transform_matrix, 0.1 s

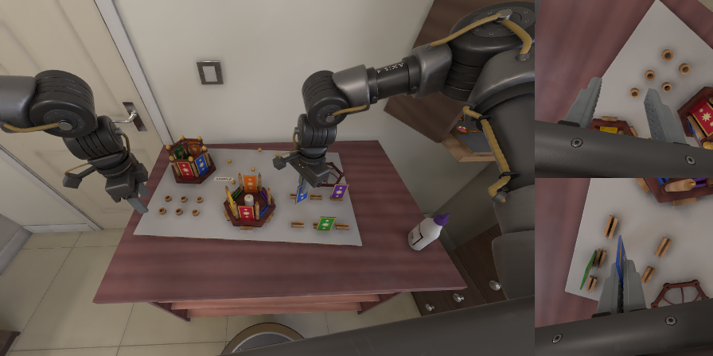R 493 -175 180, 0 0 -100, 92 39 0, 3. L 498 271 205, -1 0 -100, 98 19 -1, 50. Base. Camera 128 -12 664, 65 -10 -75, -15 -99 0
right matrix: -0.394 0.919 0.000 0.493 0.919 0.394 -0.002 -0.175 -0.002 -0.001 -1.000 0.180; gripper: 0.003
left matrix: -0.188 0.982 -0.005 0.498 0.982 0.188 -0.001 0.271 0.000 -0.005 -1.000 0.205; gripper: 0.050
base: 0.000 0.000 0.000

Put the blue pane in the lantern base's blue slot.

right matrix: -0.554 0.832 0.001 0.506 0.832 0.554 -0.002 -0.126 -0.002 -0.001 -1.000 0.200; gripper: 0.000
